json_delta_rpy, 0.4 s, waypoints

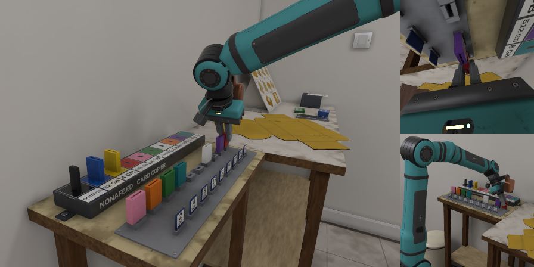R 643 -176 46, 0 -50 -87, 100 0 0, 11. Camera 415 482 258, 41 -87 -29, -90 -44 4

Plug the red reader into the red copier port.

{"arm": {"position": {"x": -0.2, "y": -0.5, "z": 16.4}, "rotation": {"roll": 0.0, "pitch": 0.1, "yaw": 0.8}, "grip": 0.00}}
